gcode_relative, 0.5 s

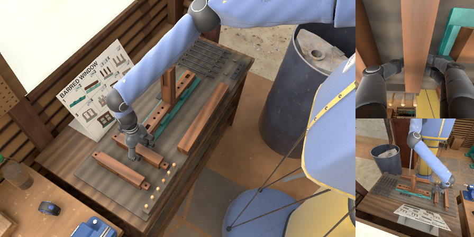R 730 113 54, -21 2 -98, -13 -99 0, 39, tips 0 -31 176, 15 30 178, -15 30 178. Base. Camera 345 605 1239, 22 -51 -83, -91 -41 0

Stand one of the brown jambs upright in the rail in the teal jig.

G91 G1 X4.3 Y-3.0 Z45.2 A-0.5 B-6.2 C2.0 S23.0
M100 (thumb) 0.0 3.8 -2.2
M100 (index) 0.0 -2.9 -1.4
M100 (middle) 0.0 -2.9 -1.2
